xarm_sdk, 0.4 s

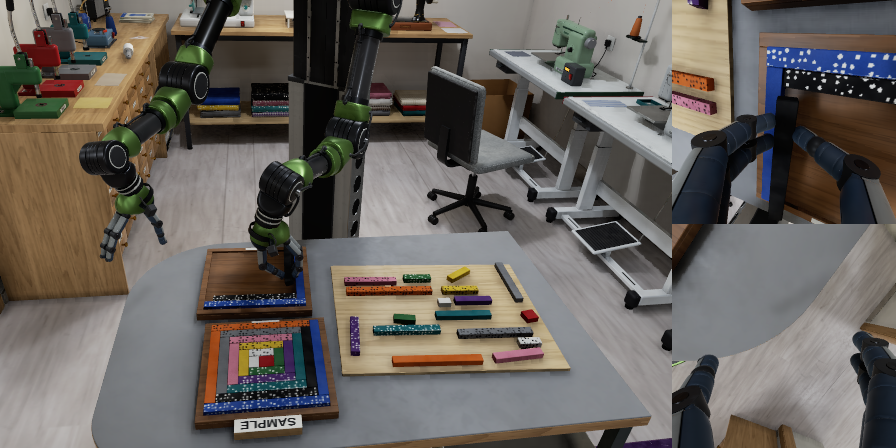R 685 -99 97, 20 2 -98, 96 -22 19, 126, tips 0 -75 146, 12 74 147, -12 74 147. L 554 242 64, -19 30 -94, 50 -79 -35, 15, tips 0 16 145, 12 -15 147, -12 -15 147. Base. Camera 1437 773 828, -77 -36 -52, -45 89 4
right.set_servo_cartesian([684.9, -98.9, 96.7, 168.8, -3.9, 77.8])
right.set_gripper_position(850)
right.move_thumb(0.0, -74.9, 145.6)
right.move_index(11.5, 73.6, 146.7)
right.move_middle(-11.5, 73.6, 146.7)
left.set_servo_cartesian([554.0, 241.7, 64.3, -159.5, 0.0, 32.4])
left.set_gripper_position(100)
left.move_thumb(0.0, 16.5, 145.1)
left.move_index(11.5, -15.5, 146.5)
left.move_middle(-11.5, -15.5, 147.1)
base.move(0.0, 0.0, 0.0)

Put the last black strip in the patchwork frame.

right.set_servo_cartesian([684.9, -99.0, 96.8, 168.8, -3.9, 77.8])
left.set_servo_cartesian([553.4, 241.3, 43.1, -159.2, 1.1, 32.9])
left.set_gripper_position(4)
left.move_thumb(0.0, 8.1, 142.1)
left.move_index(11.5, -8.3, 143.9)
left.move_middle(-11.5, -7.4, 144.2)
base.move(0.1, 0.0, 0.0)
